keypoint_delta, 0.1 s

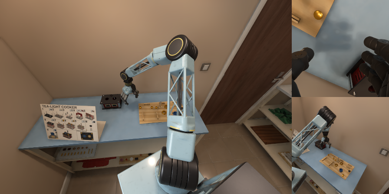R -145 749 735, 0 100 0, -82 0 -57, 94, tips 0 -64 176, 30 52 178, 0 53 178, -30 53 178. Base. Camera 1757, 0 70 71, 100 0 0

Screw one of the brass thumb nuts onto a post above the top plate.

R544501491479500494524500501t500510500i500488500m500488500r500488500 B500500500
